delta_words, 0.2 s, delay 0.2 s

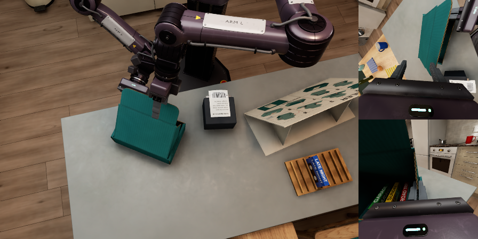R -206 966 357, -38 14 -91, -92 1 38, 2. L -58 782 306, -18 88 -43, 31 47 83, 62. Base. Camera 1075, 0 95 32, 100 0 0

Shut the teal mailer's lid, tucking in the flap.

R left 1 tipaway 0 close 2 L left 20 down 7 away 6 tipaway 2 cw 1 tipright 1 B500500500
